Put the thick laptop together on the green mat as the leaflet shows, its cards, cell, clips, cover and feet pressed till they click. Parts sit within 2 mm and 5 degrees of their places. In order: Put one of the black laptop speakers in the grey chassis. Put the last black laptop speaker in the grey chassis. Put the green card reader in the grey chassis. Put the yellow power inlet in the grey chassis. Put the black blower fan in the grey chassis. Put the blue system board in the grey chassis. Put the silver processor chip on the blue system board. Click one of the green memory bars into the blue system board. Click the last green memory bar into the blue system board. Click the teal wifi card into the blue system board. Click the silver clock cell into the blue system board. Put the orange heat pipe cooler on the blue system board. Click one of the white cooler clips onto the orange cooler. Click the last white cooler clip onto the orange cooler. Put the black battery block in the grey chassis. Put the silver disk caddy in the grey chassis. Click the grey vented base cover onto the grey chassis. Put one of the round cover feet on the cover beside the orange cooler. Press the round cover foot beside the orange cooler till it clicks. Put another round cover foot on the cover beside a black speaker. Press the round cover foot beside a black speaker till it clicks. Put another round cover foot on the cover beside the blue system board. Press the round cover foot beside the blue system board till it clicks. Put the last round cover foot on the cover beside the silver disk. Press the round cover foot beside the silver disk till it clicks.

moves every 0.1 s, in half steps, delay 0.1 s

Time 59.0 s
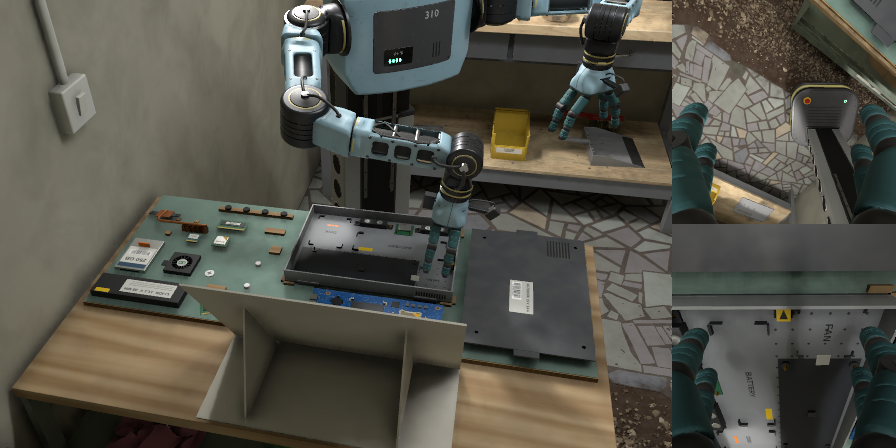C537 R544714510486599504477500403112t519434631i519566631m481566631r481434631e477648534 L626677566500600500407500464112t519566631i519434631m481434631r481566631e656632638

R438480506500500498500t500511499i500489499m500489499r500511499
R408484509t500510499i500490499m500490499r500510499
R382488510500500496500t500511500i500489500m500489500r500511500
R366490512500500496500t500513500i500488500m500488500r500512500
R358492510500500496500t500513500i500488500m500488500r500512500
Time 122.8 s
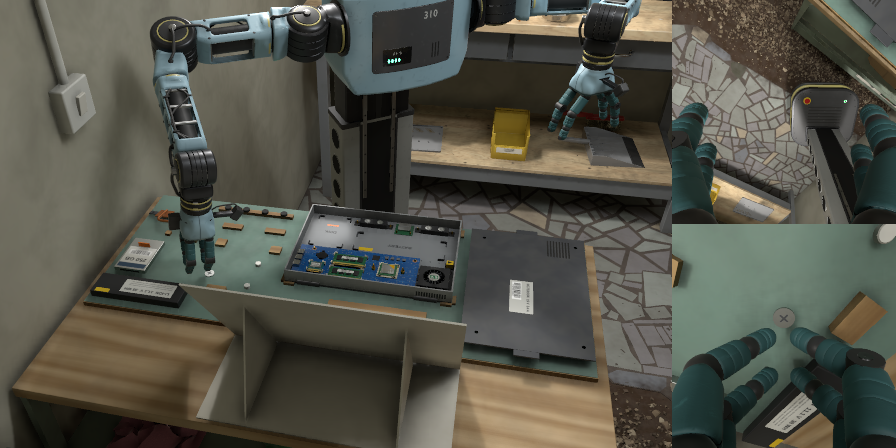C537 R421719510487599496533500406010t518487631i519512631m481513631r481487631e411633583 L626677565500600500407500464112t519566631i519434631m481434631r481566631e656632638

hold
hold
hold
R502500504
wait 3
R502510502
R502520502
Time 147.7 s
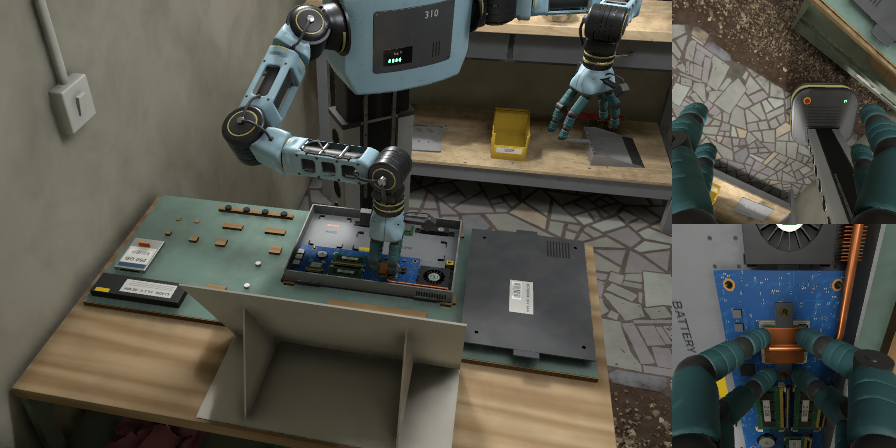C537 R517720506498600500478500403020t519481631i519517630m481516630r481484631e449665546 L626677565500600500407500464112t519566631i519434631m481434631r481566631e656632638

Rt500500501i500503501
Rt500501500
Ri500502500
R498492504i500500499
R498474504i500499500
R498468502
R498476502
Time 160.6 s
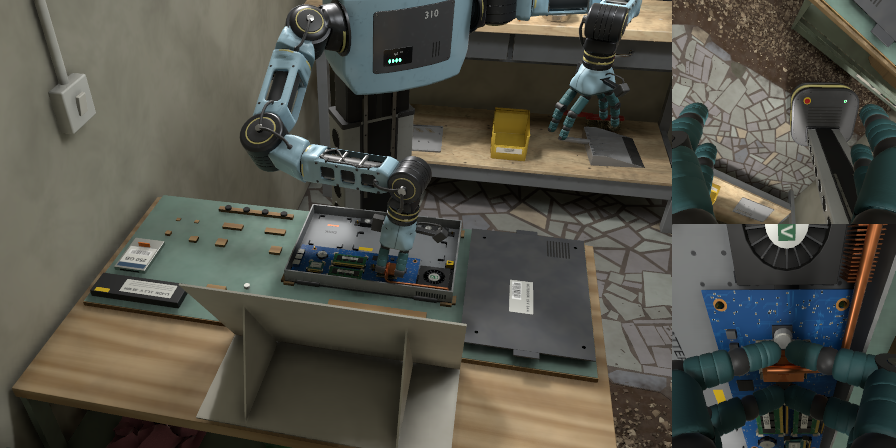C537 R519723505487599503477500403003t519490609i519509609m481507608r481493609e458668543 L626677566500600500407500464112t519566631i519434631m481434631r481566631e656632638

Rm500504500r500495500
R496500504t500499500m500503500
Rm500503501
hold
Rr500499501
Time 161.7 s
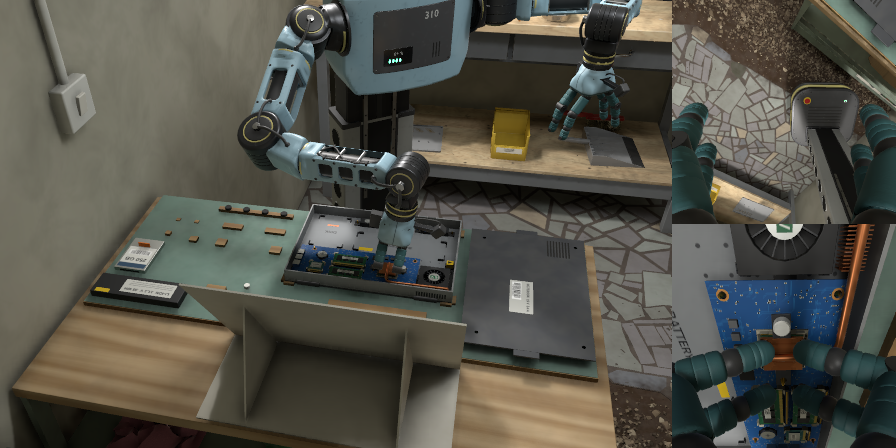C537 R517720505487599503476500403011t519487609i519514609m481514609r481487609e456667543 L626677566500600500407500464112t519566631i519434631m481434631r481566631e656632638

R384492502500522500500
R369496501502526500500
R363498502502526500500
R361500502502528500500
R361500502500526502500
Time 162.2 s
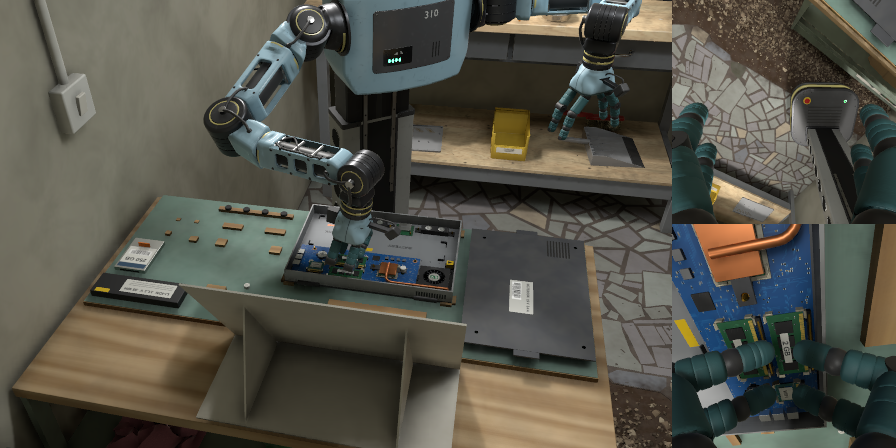C537 R495718505488599505461500408011t519487609i519514609m481514609r481487609e438661550 L626677566500600500407500464112t519566631i519434631m481434631r481566631e656632638

R361500502500526502500
R361500502500526502500
R361502502500528500500
R363506502500528500500
R371518501500526500500
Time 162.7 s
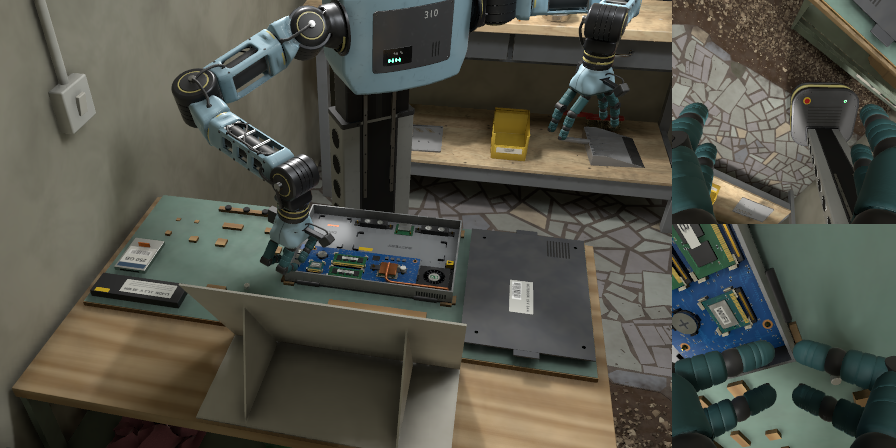C537 R466718505489599508444501417011t519487609i519514609m481514609r481487609e423650562 L626677566500600500407500464112t519566631i519434631m481434631r481566631e656632638

R386526502498522502500
R412530503498516502500
R438528504498510502500
R466520505500506500500
hold
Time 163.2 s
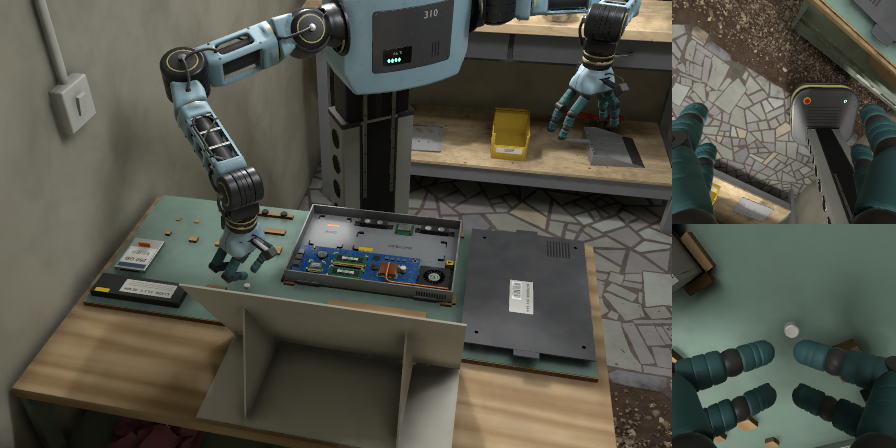C537 R444723504490599510432500427011t519487609i519514609m481514609r481487609e417643568 L626677566500600500407500464112t519566631i519434631m481434631r481566631e656632638

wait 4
R500500504
hold
hold
R502508504
R502518504498500502500
R502524504
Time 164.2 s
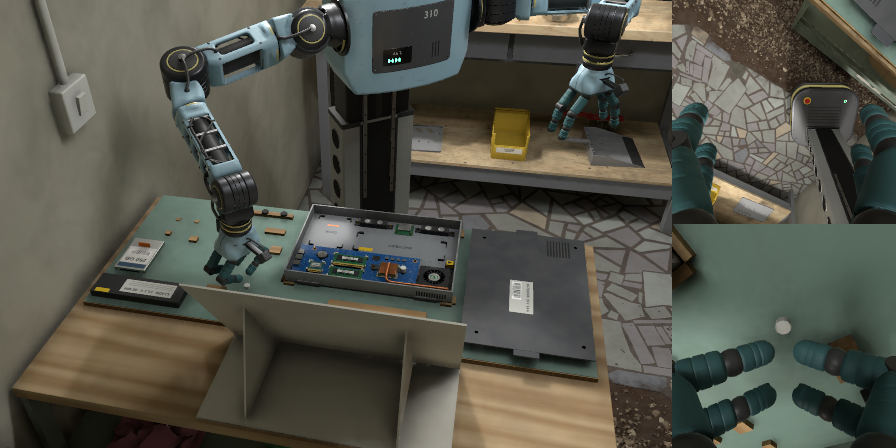C537 R442724504490599510431500427011t519487609i519514609m481514609r481487609e417643568 L626677566500600500407500464112t519566631i519434631m481434631r481566631e656632638

R500524504
R500518504
R498514504
hold
hold
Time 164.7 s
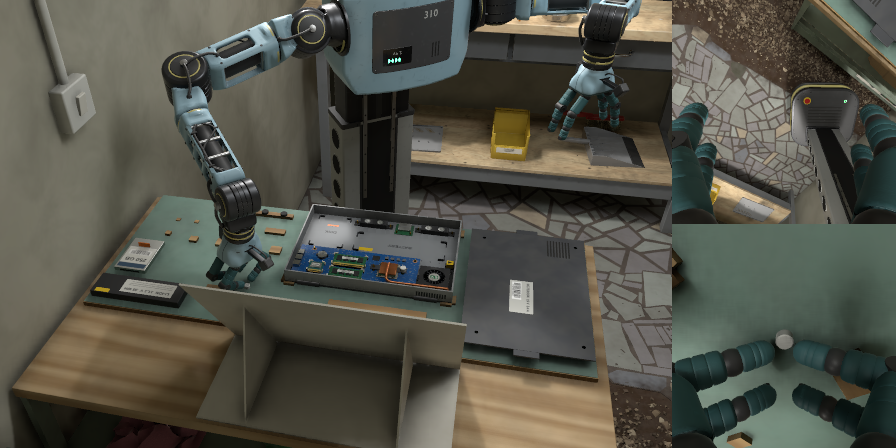C537 R442729504489599510431500427011t519487609i519514609m481514609r481487609e418645567 L626677565500600500407500464112t519566631i519434631m481434631r481566631e656632638

hold
hold
Rt500505500i500495500m500495500r500505500
hold
Rt500505500i500495500m500495500r500505500
Rt500505500i500495500m500495500r500505500
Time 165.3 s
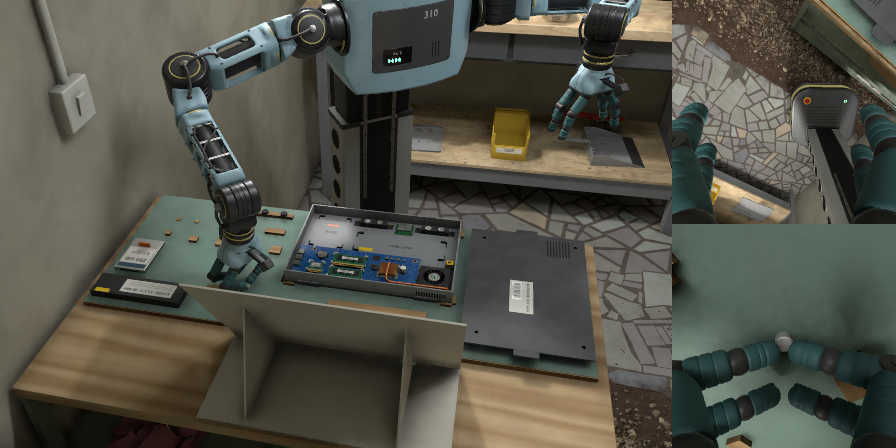C537 R442729504489599509431499427004t519491609i519510609m481510609r481490609e418645567 L626677566500600500407500464112t519566631i519434631m481434631r481566631e656632638

Rt500499500i500501500m500495500r500505500
Rt500501499i500498498m500499499r500501499
hold
Rt500502499i500497499m500500499r500501498
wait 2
R498490504
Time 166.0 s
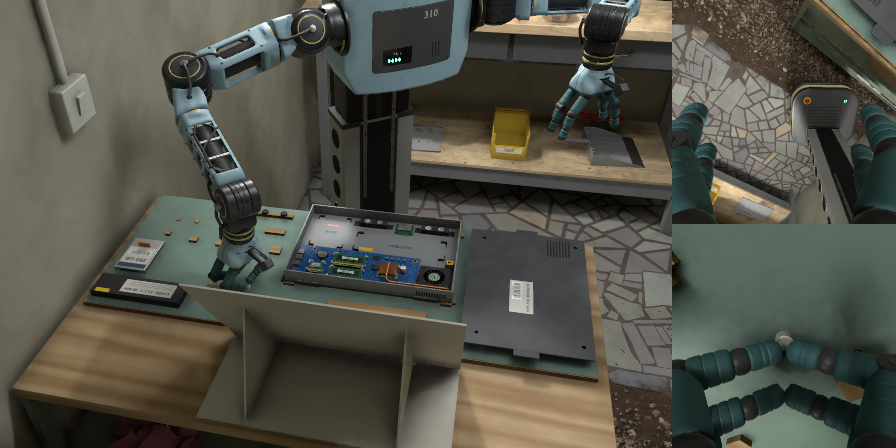C537 R442729504489599509431499427002t519491609i519509609m481507609r481493609e418645567 L626677566500600500407500464112t519566631i519434631m481434631r481566631e656632638

R500476504
R509458505500498500500
R521448506500494500500
R547448507500488500500
R575454508500482500500
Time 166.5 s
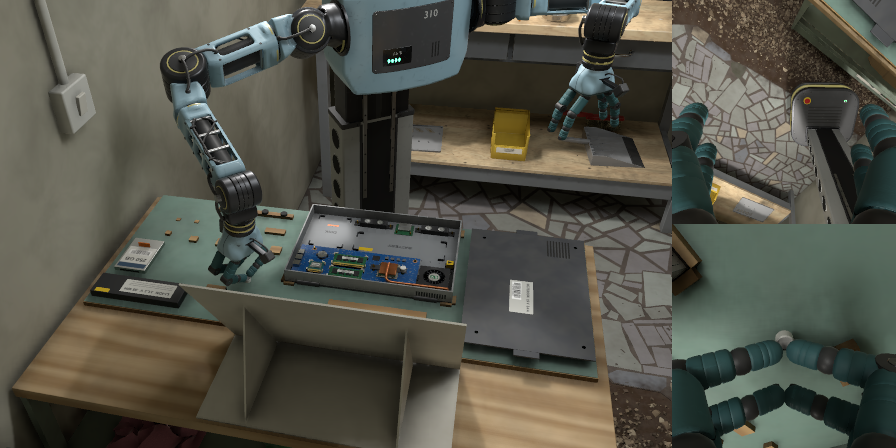C537 R444723505489599509432499427002t519492609i519509610m481507609r481493609e417643568 L626677565500600500407500464112t519566631i519434631m481434631r481566631e656632638

R600464510500476500500e530538461
R614474511500474500500e541552452
R622484512500472500500
R626494513500470498500
R628504513500468498500
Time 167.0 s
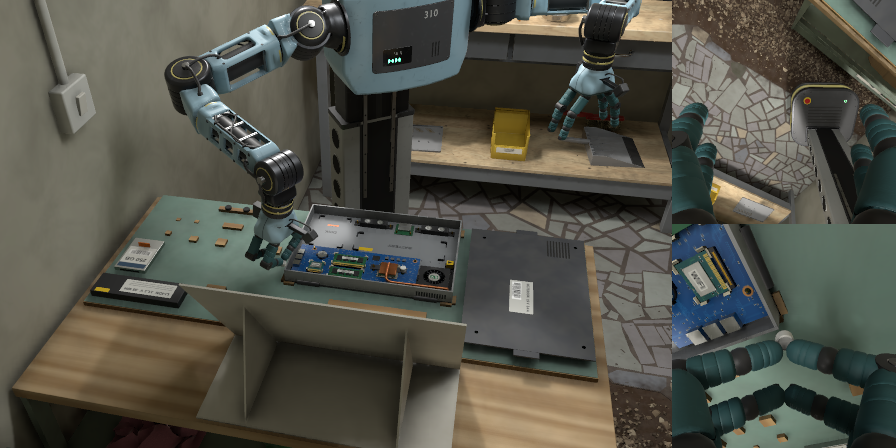C537 R464716506488599507445499417002t519492609i519509610m481507609r481493609e421647563 L626677565500600500407500464112t519566631i519434631m481434631r481566631e656632638

R630508513500468498500
R628510513500470500500
R626510513500470500500
R612508513500474500500
R594510511500478498500
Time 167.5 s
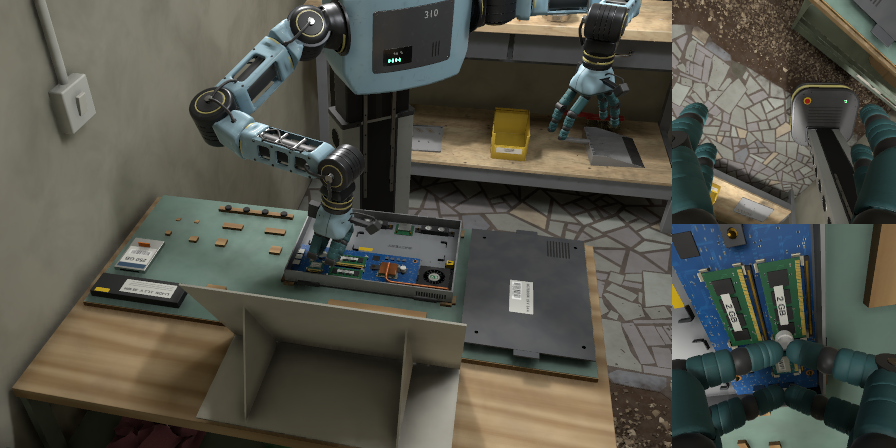C537 R491717508486599505465500406002t519492609i519509610m481507609r481493609e435659553 L626677565500600500407500464112t519566631i519434631m481434631r481566631e656632638

R563514508500484498500
R537522506500490498500
R517518504
hold
hold
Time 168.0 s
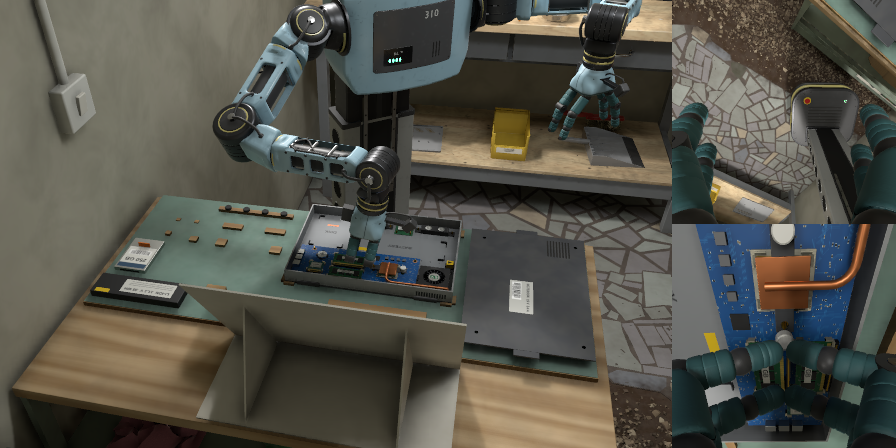C537 R505720509486599503476500403002t519492609i519509610m481507609r481493609e445665548 L626677566500600500407500464112t519566631i519434631m481434631r481566631e656632638

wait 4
R496502502
hold
hold
hold
R498504502i500495497m500498499r500502499
R498508500t500503499i500494495m500497498r500503498
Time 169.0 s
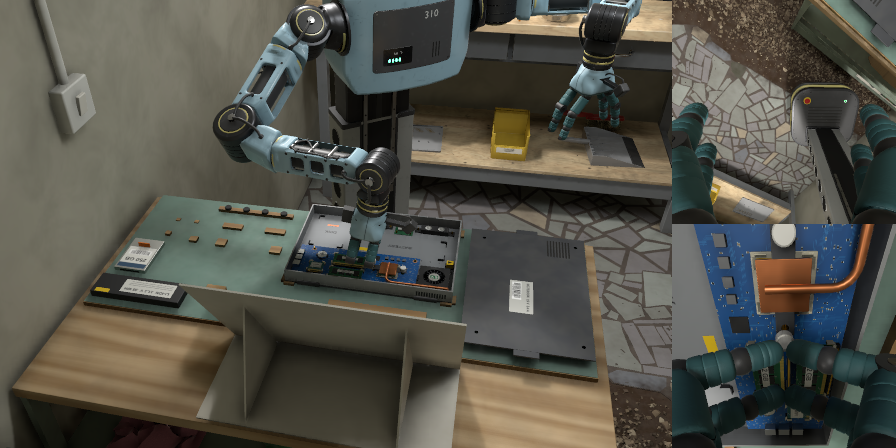C537 R505720509487599503476500403002t519492609i519509610m481507609r481493609e445665548 L626677566500600500407500464112t519566631i519434631m481434631r481566631e656632638

R498512500
R498514502m500497498r500503498
R498516502
R498518502
R496522502
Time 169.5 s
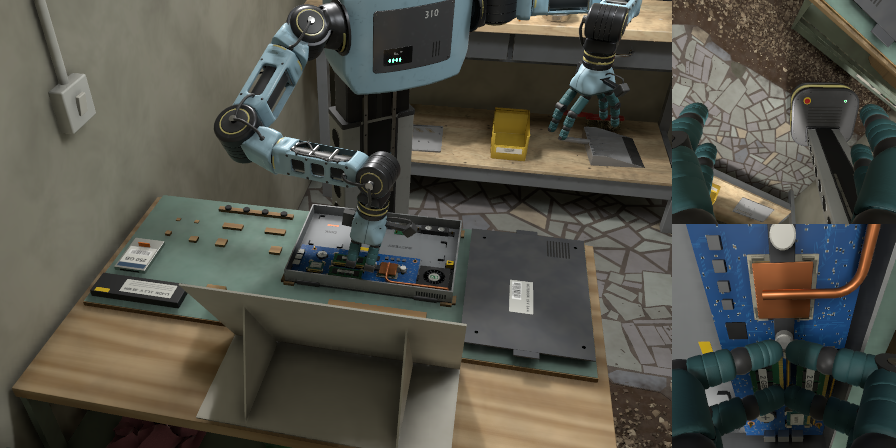C537 R505722509487599503476500403002t519492610i519509609m481507608r481494608e445666548 L626677566500600500407500464112t519566631i519434631m481434631r481566631e656632638

R496524502
R496524502
R496520500t500503499i500494498
R496510500
R496502500e519498488
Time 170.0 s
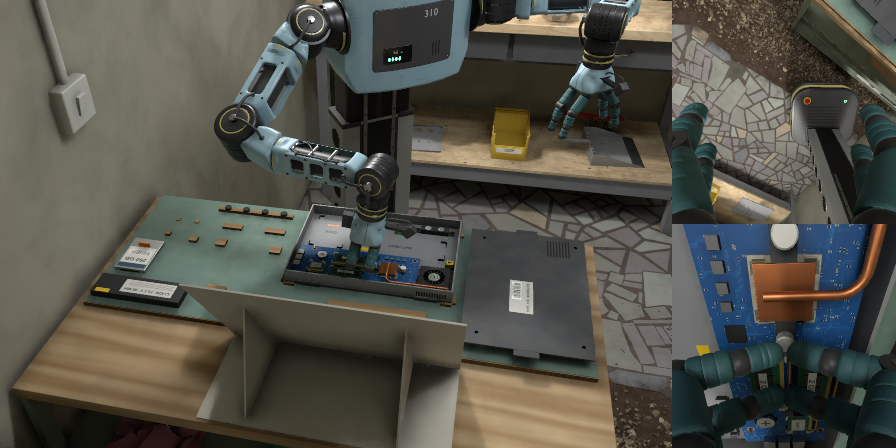C537 R505723509488599502476499403002t519492608i519510608m481507608r481494608e445666549 L626677566500600500407500464112t519566631i519434631m481434631r481566631e656632638

R496500500
hold
R496502502500500502500
hold
hold
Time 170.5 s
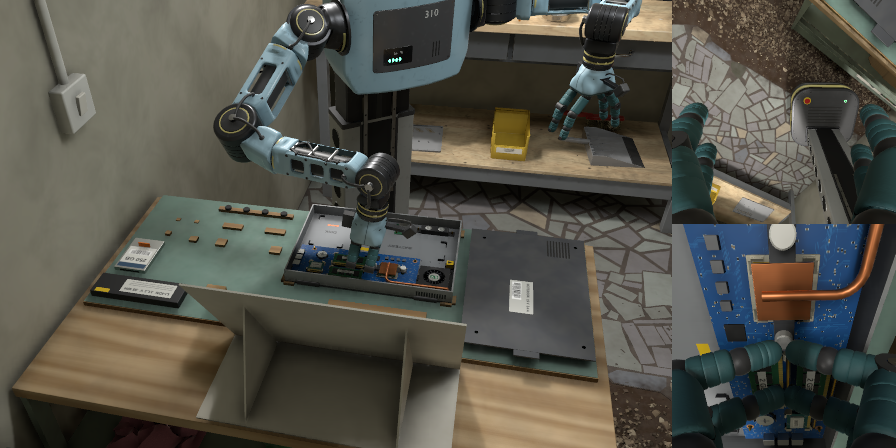C537 R505723509487599503477500403002t519491609i519509609m481507608r481494608e445665548 L626677566500600500407500464112t519566631i519434631m481434631r481566631e656632638

R496502502t500503498i500496497
R496500502t500501499i500499499m500499499r500501499
Rt500499500i500501500m500501500r500499500
Rt500496500i500503500m500503500r500497500
Rt500494500i500506500m500505500r500495500
Ri500505500m500506500r500494500
Rt500498500i500503500
Rm500503501
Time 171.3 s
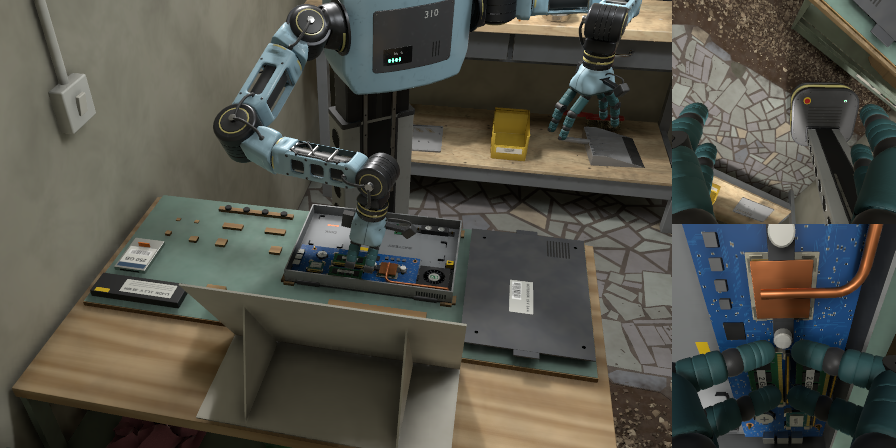C537 R505723509487599503477500403012t519486609i519513609m481511608r481489609e445665548 L626677566500600500407500464112t519566631i519434631m481434631r481566631e656631638

hold
hold
R498468502r500499500
R498440502
R498440502
hold
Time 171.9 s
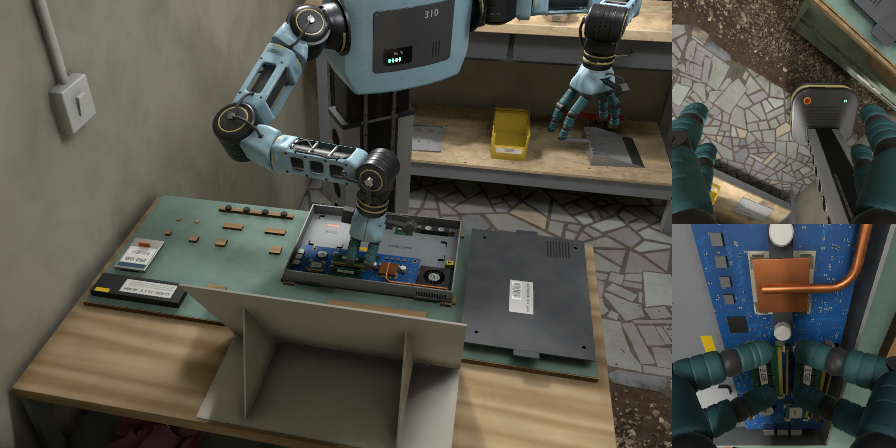C537 R505719508487599503477500403013t519486609i519514610m481514609r481486609e444664548 L626677565500600500407500464112t519566631i519434631m481434631r481566631e656631638

hold
hold
hold
Rt500498503i500501502m500502503r500498503
Rt500488513i500512513m500513513r500488514
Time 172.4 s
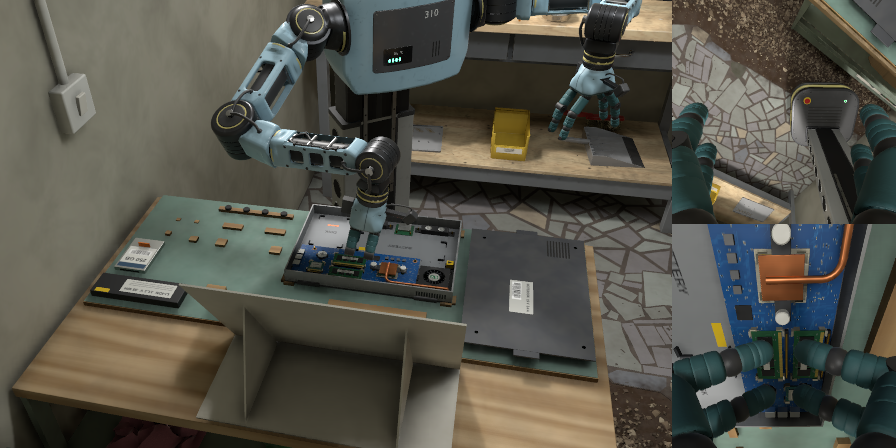C537 R505714508486599503477500403013t519486609i519515610m481514609r481486609e444663547 L626677566500600500407500464112t519566631i519434631m481434631r481566631e656631638

Rt500471521i500531522m500531522r500469522
Rt500459518i500544519m500544519r500456519
Rt500465508i500539509m500539509r500461509
Rt500480501i500525501m500525501r500475501
Rt500490499
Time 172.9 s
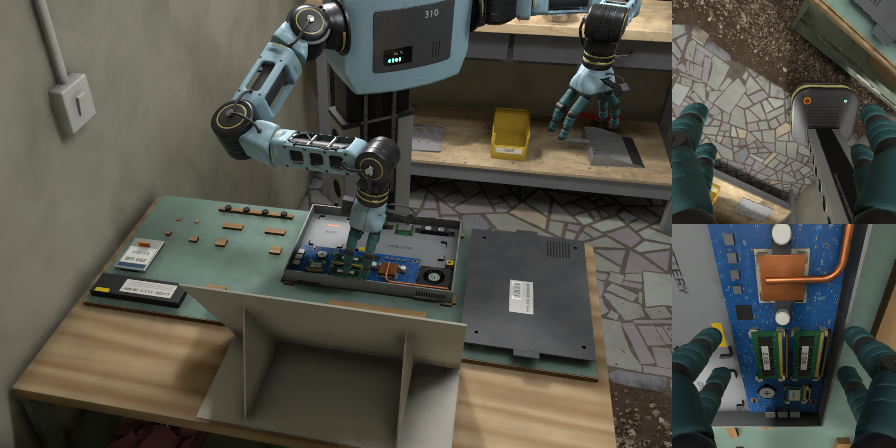C537 R505714508486599503477500403102t518441632i519559632m481558632r481441632e444663547 L626677566500600500407500464112t519566631i519434631m481434631r481566631e656631638

Rt500495499m500505499
Rr500498500
R494496503t500512500i500489500m500488500r500512500
R488488503i500488500m500488500r500512500
R470482501500500498500t500511500i500489500m500489500r500511500
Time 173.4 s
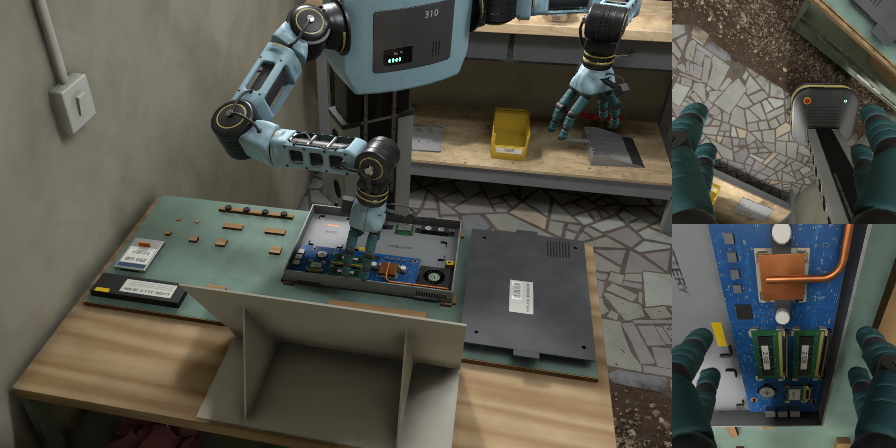C537 R504714508486599503477500403103t518442632i519560632m481560632r481440632e444662547 L626677566500600500407500464112t519566631i519434631m481434631r481566631e656631638

R445482497t500511499i500490499m500490499r500510499
R417486494500500496500t500511500i500490500m500489500r500511500
R395488495t500512500i500490500m500489500r500511500
R381490494500500496500t500512500i500489500m500488500r500512500
R377490492500500496500t500512500i500489500m500489500r500511500
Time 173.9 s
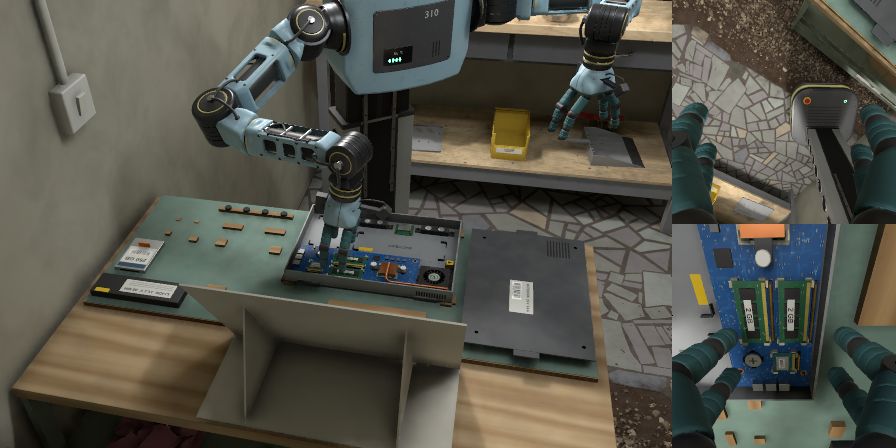C537 R490710507489599503477500403070t518459631i519545632m481544631r481456631e435658552 L626677566500600500407500464112t519566631i519434631m481434631r481566631e656631638

R377492492500500496500t500505500i500489500m500489500r500511500
R377494492t500505500i500490500m500495500r500505500
R377496492498500496500i500495500m500495500r500505500
R375498493t500501500m500498500r500502500
R375500493498500496500t500505499i500494499m500492499r500508499
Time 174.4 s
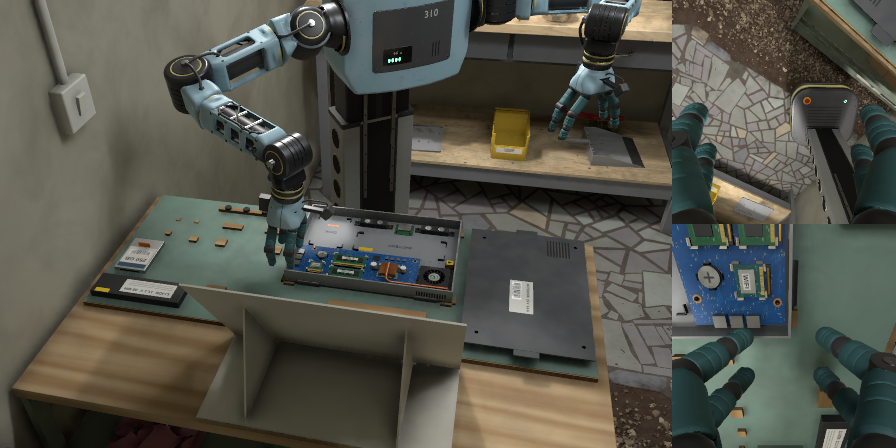C537 R465709505492600502477500403047t519469631i519532632m481532631r481467631e420645564 L626677566500600500407500464112t519566631i519434631m481434631r481566631e656631638

R377502494500500496500t500501500i500499500m500499500r500501500
R377506494500500496500i500499500m500499500r500501500
R377508494498500496500
R377510494
R377510494498500496500
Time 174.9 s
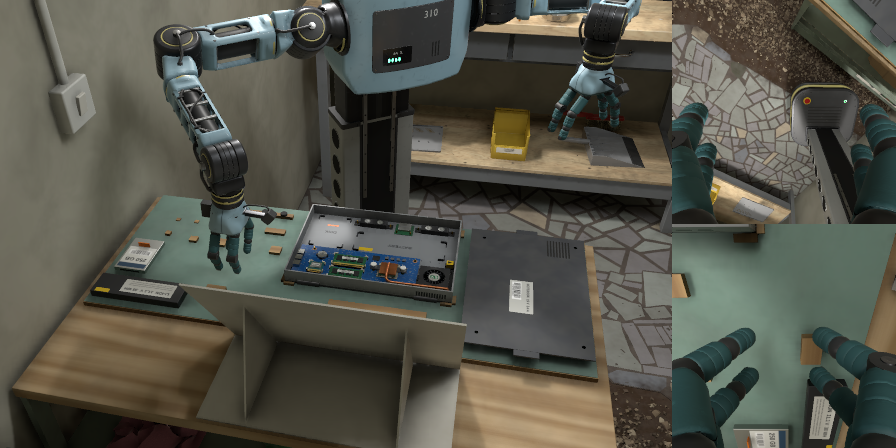C537 R439710503495600502477501403043t519471631i519530631m481530631r481470631e414633573 L626677565500600500407500464112t519566631i519434631m481434631r481566631e656631638

R379512494
R379514494498500496500
R379518494
R379520496498500498500
R387522497498500498500
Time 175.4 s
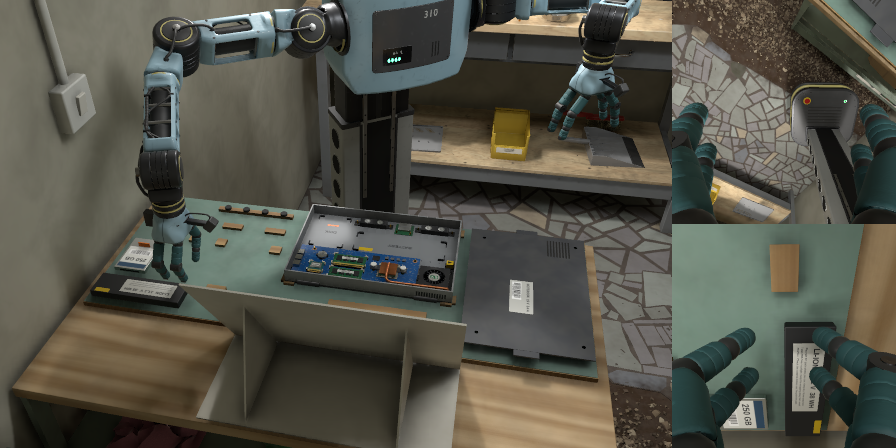C537 R413713500498600501477500403043t519471631i519530631m481530631r481470631e414630575 L626677565500600500407500464112t519566631i519434631m481434631r481566631e656631638

R397522498498500498500
R418520500
R440516502500500500500
R464512506500500500500
R485506508
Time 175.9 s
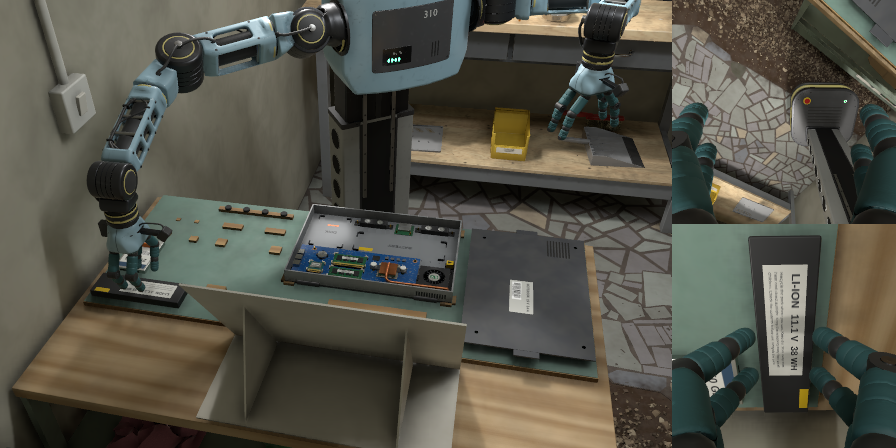C537 R394716499500600500477500403043t519471631i519530631m481530631r481470631e415637571 L625677565500600500407500464112t519566631i519434631m481434631r481566631e656631638

R497502508
hold
hold
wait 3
R505500508
R507500507
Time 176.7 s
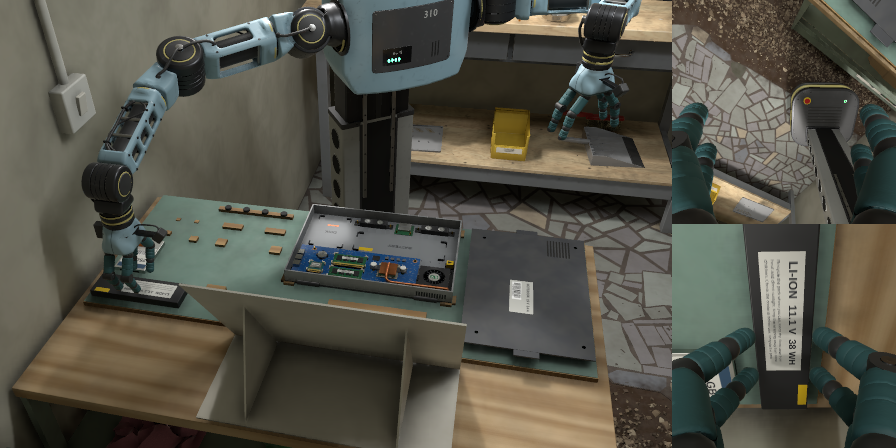C537 R392717499500600500477500403043t519471631i519530631m481530631r481470631e416638570 L626677565500600500407500464112t519566631i519434631m481434631r481566631e656631638

hold
hold
hold
R503510508
R501518508
R501524508
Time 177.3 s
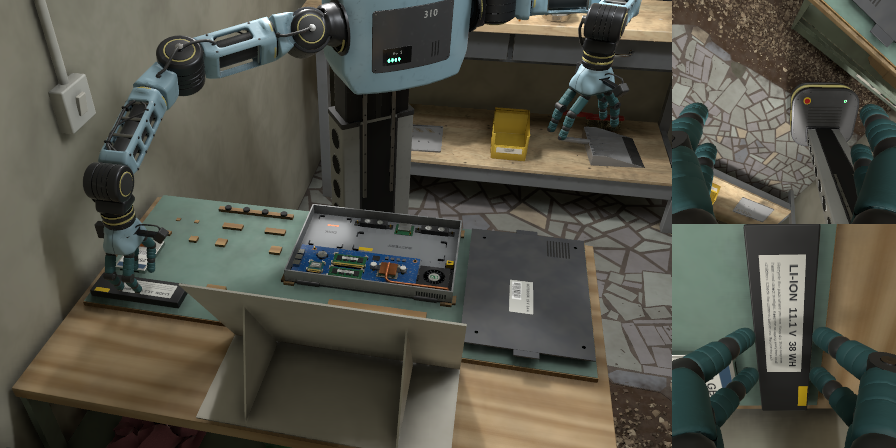C537 R393717499500600500477500403043t519471631i519530631m481530631r481470631e416638570 L626677565500600500407500464112t519566631i519434631m481434631r481566631e656631638

R501522508
R503518508
R503514508
R503508508
hold
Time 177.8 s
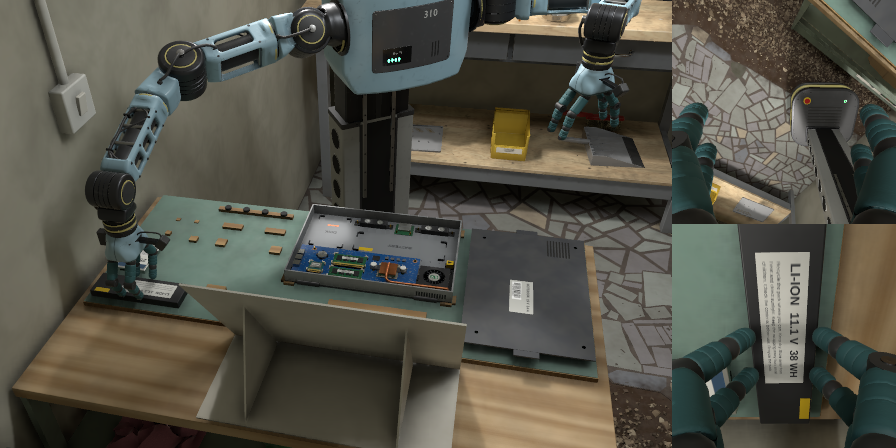C537 R393722499500600500477500403043t519471631i519530631m481530631r481470631e416640569 L626677565500600500407500464112t519566631i519434631m481434631r481566631e656631638

hold
Rt500505500i500494500m500495500r500505500
hold
Rt500505500m500495500r500505500
Ri500494500m500495500r500505500
Rt500501500i500498500m500499500r500501500
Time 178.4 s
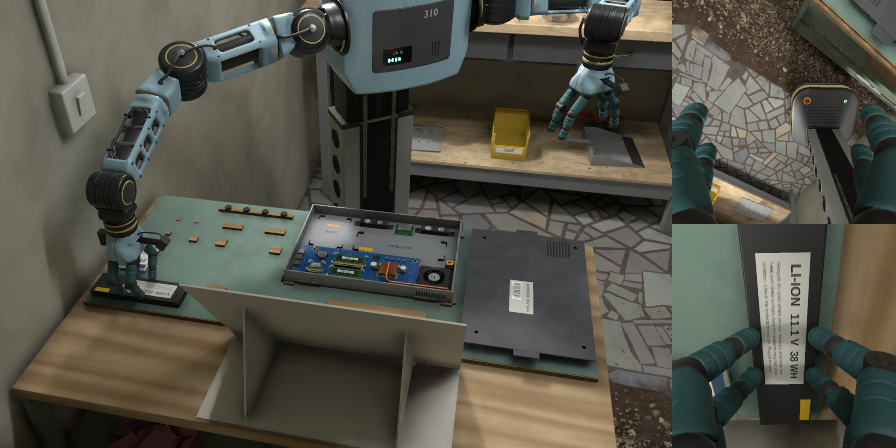C537 R393722499500600500477500403036t518474631i519526631m481526631r481474631e416641569 L626677566500600500407500464112t519566631i519434631m481434631r481566631e656631638

Rt500504499i500493498m500494498r500506498
Rt500508498i500488497m500488497r500512497
Rt500510497i500485495m500485496r500515496
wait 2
R503490508
R505476508
R517464508
R538462514
R568466521
R597474526
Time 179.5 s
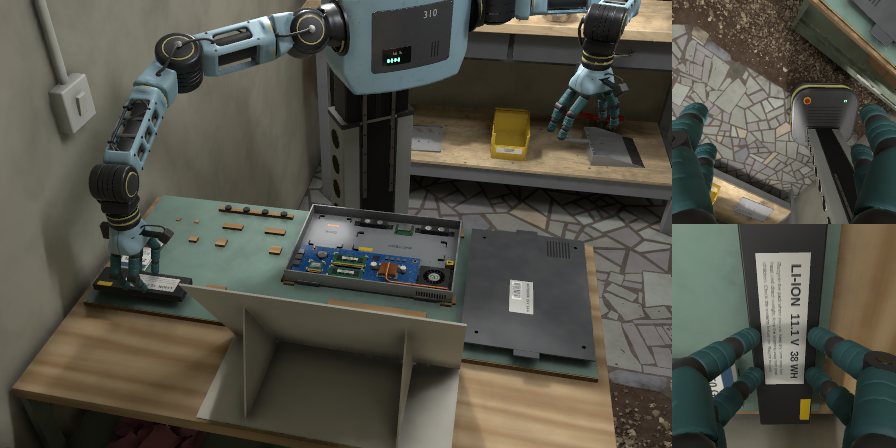C537 R396717499500600500476500403036t518474631i519526631m481526631r481474631e415637571 L625677565500600500407500464112t519566631i519434631m481434631r481566631e656631638

R620478530
R634480533e495488513
R638480534
R642480534
R642482534
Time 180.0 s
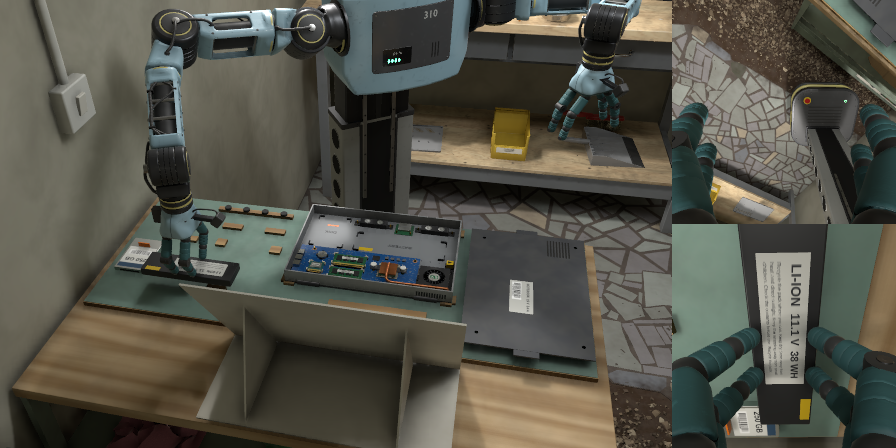C537 R422713505499600500476500403036t518474631i519526631m481526631r481474631e413627578 L626677565500600500407500464112t519566631i519434631m481434631r481566631e656632638

R642484534
R642490534
R642494534
R640498532
R640500532
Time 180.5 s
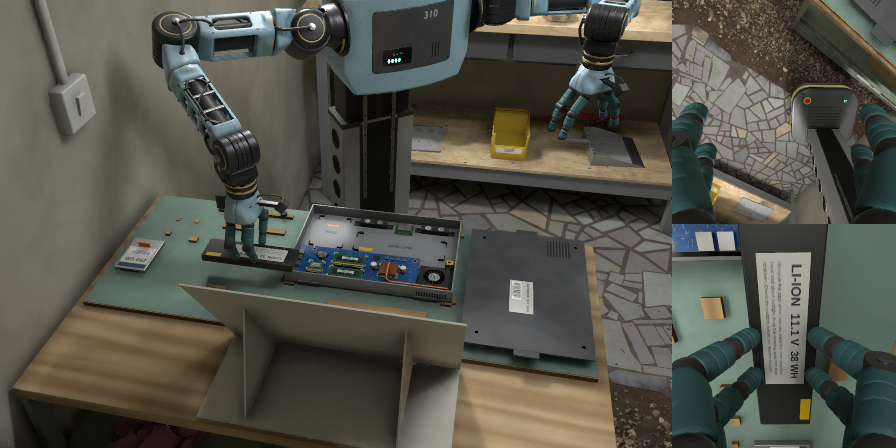C537 R451710511500600500477500403036t518474631i519526631m481526631r481474631e413628577 L626677565500600500407500464112t519566631i519434631m481434631r481566631e656632638

R640500532
R640500534
R640500534e553600426
R640500534e569604423
R640502532e584604421
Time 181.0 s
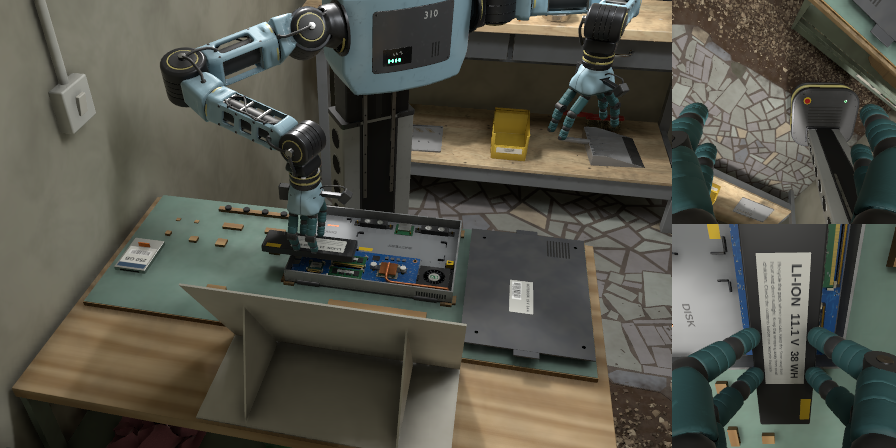C537 R481711517500600500476500403036t518474631i519526631m481526631r481474631e418643567 L626677565500600500407500464112t519566631i519434631m481434631r481566631e656632638

R640506532e597600424
R640512532e609592427
R638514532
R628518533
R611518529
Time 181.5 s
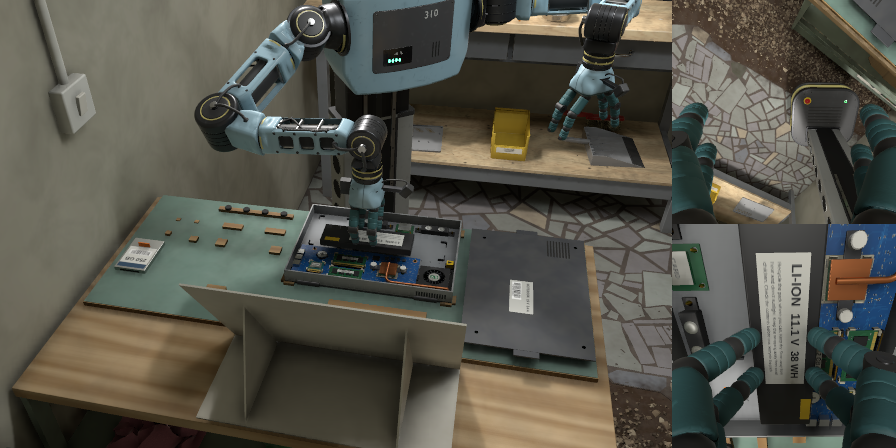C537 R511713523499600500476500403036t518474631i519526631m481526631r481474631e435661553 L626677565500600500407500464112t519566631i519434631m481434631r481566631e656632638

R583520524
R556520516
R527514509
R511508505
hold
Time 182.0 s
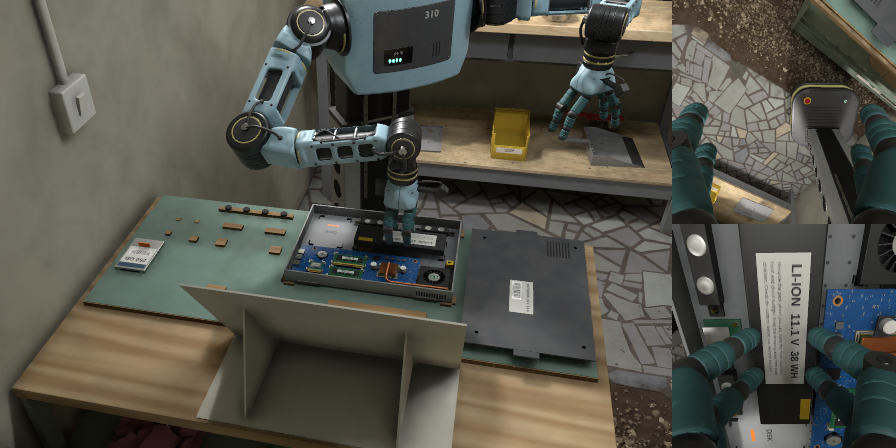C537 R526717527499600500477500403036t518474631i519526631m481526631r481474631e450669547 L626677566500600500407500464112t519566631i519434631m481434631r481566631e656632638

hold
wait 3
R496500502
R494500503
hold
hold
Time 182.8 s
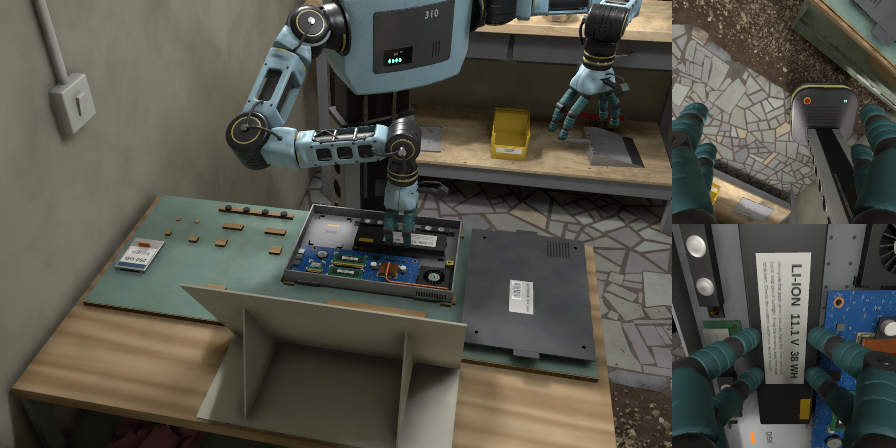C537 R526717527500600500477500403036t518474631i519526631m481526631r481474631e450669548 L626677566500600500407500464112t519566631i519434631m481434631r481566631e656632638

hold
R496502502
R496506502
R496510502
R498512502
R498510502
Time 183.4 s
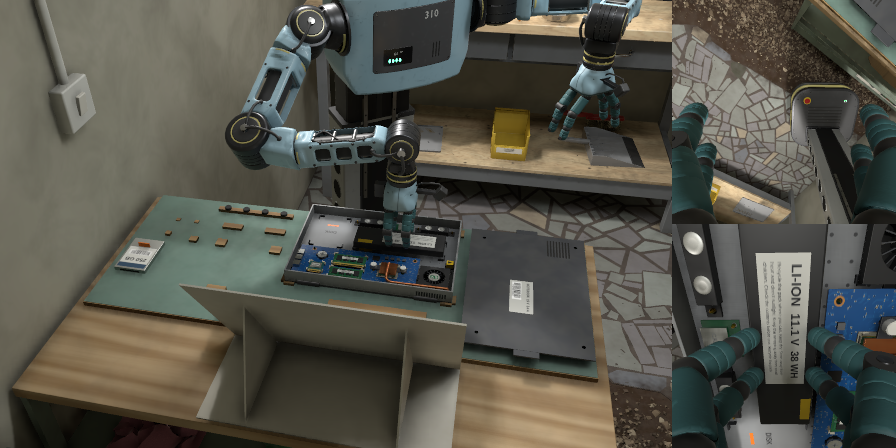C537 R525718527500600500477500403036t518474631i519526631m481526631r481474631e450669548 L626677566500600500407500464112t519566631i519434631m481434631r481566631e656632638

R498510502
hold
R498506502
Ri500498500
hold
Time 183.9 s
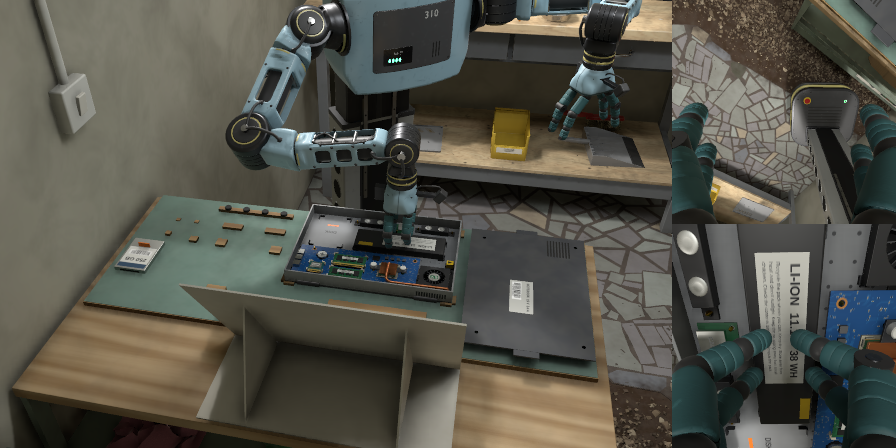C537 R525719527500600500477500403012t518484629i519512627m481526631r481474631e450670548 L626677566500600500407500464112t519566631i519434631m481434631r481566631e656632638

hold
R498502502
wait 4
R498500502
Rt500498501i500503501m500488497r500513497
Rt500493501i500510502m500495498r500505498
Rt500489502i500516503m500502499r500499499
Rt500489502i500515503m500503500r500497500
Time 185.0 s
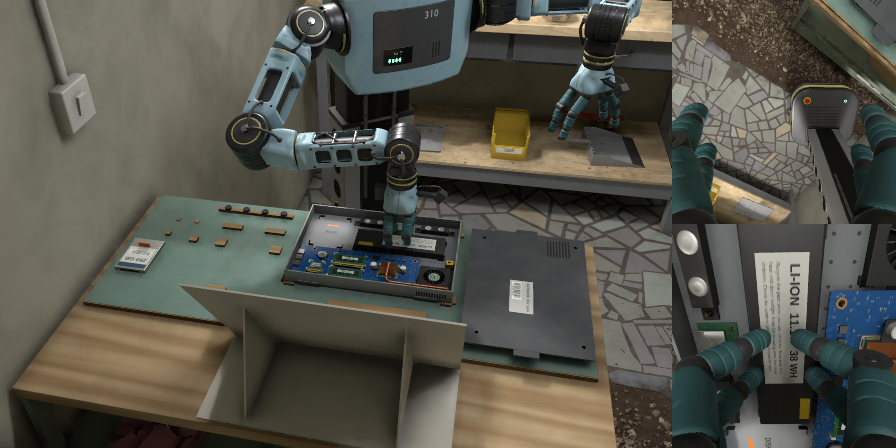C537 R525719527500600500477500403017t518481629i519514628m481526631r481474632e450670548 L626677566500600500407500464112t519566631i519434631m481434631r481566631e656632638

Rm500504500r500496500
Rr500497500
R498500502m500501500r500499500
hold
hold
R490490503t500512500i500488500m500488500r500512500
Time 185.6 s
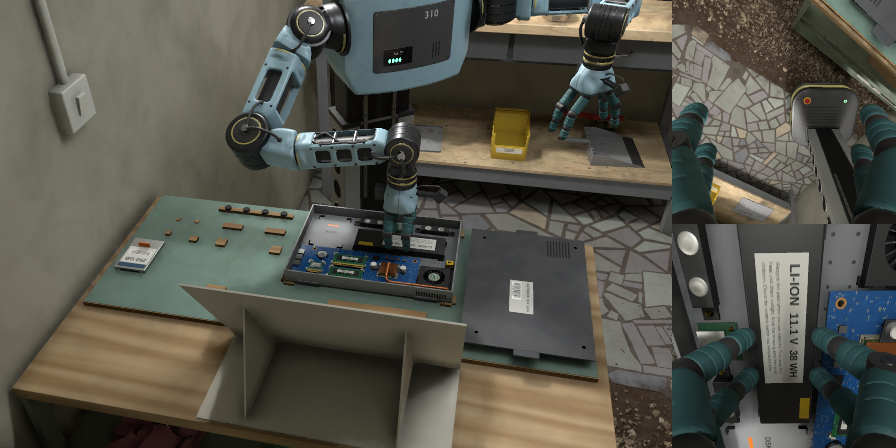C537 R525719527500600500477500403043t518471631i519529631m481529631r481471631e450670548 L626677566500600500407500464112t519566631i519434631m481434631r481566631e656632638

R478482504500500502500
R450478505500500504500t500512500i500488500m500488500r500512500
R420482506501500506500t500503499i500495499m500495499r500505499
R390486507503500508500t500507498i500490497m500491497r500510497
R372488509503500508500t500502499i500497499m500498499r500502499
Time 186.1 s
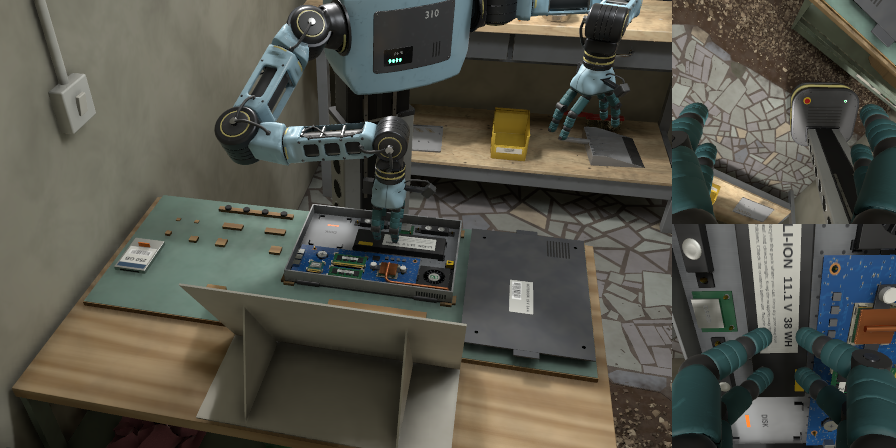C537 R517715527498600500477500403017t518484631i519516631m481516631r481483631e445667549 L626677566500600500407500464112t519566631i519434631m481434631r481566631e656632638

R362488510503500510500t500505499i500494498m500495498r500506498
R360488510503500510500t500499501i500502501m500501501r500498501
R360488508503500512500t500501500i500498500m500499500r500502500
R358490508503500512500t500498501i500503502m500504502r500497502
R358492508503500512500i500502501m500501501r500498501
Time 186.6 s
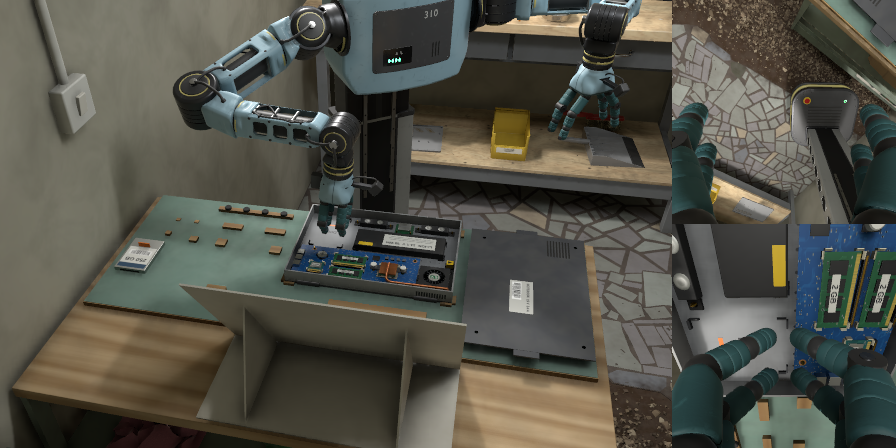C537 R489713529492600502477500403009t518487630i519512630m481513630r481488630e424653561 L626677566500600500407500464112t519566631i519434631m481434631r481566631e656632638

R358492510503500510500m500501501r500498501
R358494510503502510500
R360496510503502510500
R360498510501500512500
R360500510501500512500e494448541
